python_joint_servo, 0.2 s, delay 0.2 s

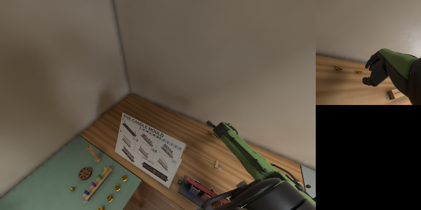R joints -5 46 82 -71 88, 395 -590 929, 6 -14 -99, 15 -98 15, 30, tips 15 24 124, 24 70 126, 7 70 125, -10 40 66. Torso joints 873. Base. Camera 128 -31 1633, 67 -27 -69, -37 -93 0
arm.servo_j([-0.079, 0.796, 1.426, -1.235, 1.543])
arm.gripper.move(0.030)
arm.move_thumb(0.015, 0.024, 0.124)
arm.move_index(0.024, 0.070, 0.126)
arm.move_middle(0.007, 0.070, 0.125)
arm.move_ring(-0.010, 0.040, 0.066)
torso.move(0.873)
base.move(0.000, 0.000, 0.000)

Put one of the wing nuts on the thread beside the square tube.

arm.servo_j([0.082, 0.752, 1.224, -1.144, 1.432])
arm.gripper.move(0.031)
arm.move_index(0.024, 0.069, 0.125)
arm.move_middle(0.007, 0.070, 0.126)
